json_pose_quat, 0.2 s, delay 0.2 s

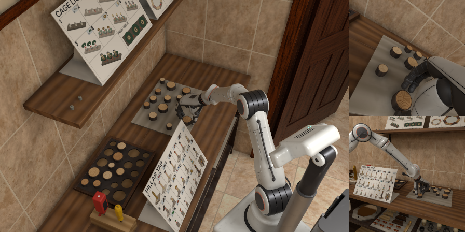R 737 -219 46, 3 1 -100, 99 13 3, 56, tips 22 26 177, 34 102 178, 9 104 178, -14 57 94, -30 56 84. Base. Camera -177 746 1523, 49 -46 -74, -68 -73 1
{"arm": {"position": [0.737, -0.219, 0.046], "rotation": [0.008, 0.661, 0.750, 0.013], "gripper": 0.056, "thumb": [0.022, 0.026, 0.177], "index": [0.034, 0.102, 0.178], "middle": [0.009, 0.104, 0.178], "ring": [-0.014, 0.057, 0.094], "little": [-0.030, 0.056, 0.084]}, "base": [0.000, 0.000, 0.000]}

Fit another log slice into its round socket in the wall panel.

{"arm": {"position": [0.738, -0.219, 0.041], "rotation": [0.011, 0.661, 0.750, 0.015], "gripper": 0.032, "thumb": [0.022, 0.034, 0.177], "index": [0.034, 0.094, 0.178], "middle": [0.009, 0.096, 0.178]}}
